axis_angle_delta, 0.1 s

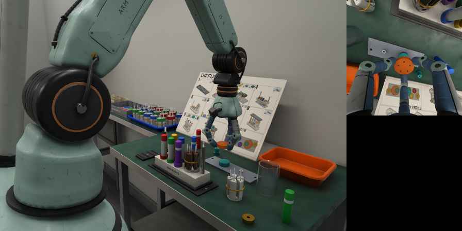R 419 1 85, -1 0 -100, 26 97 0, 38, tips 0 -28 146, 23 13 146, -23 13 146. Base. Camera -169 -441 360, 63 73 -25, 76 -65 0

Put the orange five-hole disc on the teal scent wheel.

position: 0.8 0.0 -3.8; rotation: -0.03 -1.00 0.08 0.6; gripper: 2.3; thumb: 0.0 1.0 -0.3; index: -1.3 -0.7 -0.5; middle: 1.4 -0.7 -0.5
